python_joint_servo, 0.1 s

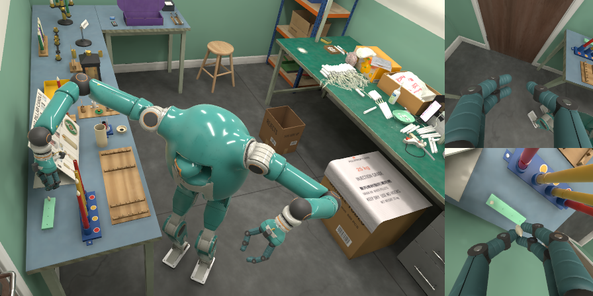R joints 54 107 -41 103 -76 72 115, 443 -475 191, 15 5 -99, 14 99 7, 0, tips 0 -10 144, 12 11 147, -12 2 144. L joints 1 71 45 132 -82 78 -84, 387 338 277, 53 -44 -73, -51 -85 14, 24, tips 0 21 145, 12 -20 146, -12 -20 146. Torso joints 436. Base. Camera 989 353 1260, -71 -20 -67, -40 91 14
right.servo_j([0.950, 1.860, -0.718, 1.805, -1.326, 1.248, 2.016])
right.gripper.move(0.000)
right.move_thumb(0.000, -0.010, 0.144)
right.move_index(0.012, 0.011, 0.147)
right.move_middle(-0.012, 0.002, 0.144)
left.servo_j([0.015, 1.242, 0.786, 2.305, -1.431, 1.360, -1.463])
left.gripper.move(0.024)
left.move_thumb(0.000, 0.021, 0.145)
left.move_index(0.012, -0.020, 0.146)
left.move_middle(-0.012, -0.020, 0.146)
torso.move(0.436)
base.move(0.000, 0.000, 0.000)

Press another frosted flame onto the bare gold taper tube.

right.servo_j([1.005, 1.915, -0.655, 1.882, -1.274, 1.335, 2.094])
right.move_thumb(0.000, -0.004, 0.142)
right.move_index(0.012, 0.002, 0.144)
right.move_middle(-0.012, 0.002, 0.143)
